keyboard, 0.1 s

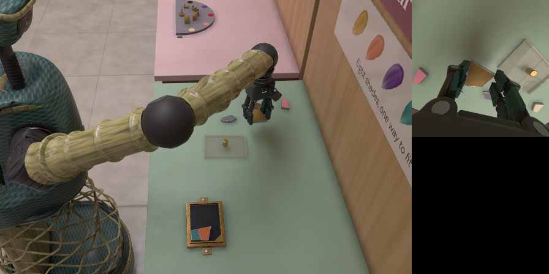R 186 968 1082, 1 100 0, -92 1 -39, 54. Base. Camera 1052, 1 71 71, 100 -1 0

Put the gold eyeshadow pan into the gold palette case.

> a11 r1 s23 q10 x5
